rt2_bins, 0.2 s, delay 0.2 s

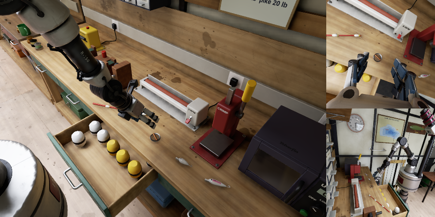R 547 -26 1034, 51 0 -86, 23 -96 13, 75. Camera 224 -495 1616, 49 55 -68, 75 -66 0

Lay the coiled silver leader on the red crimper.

0 128 125 108 139 113 109 96
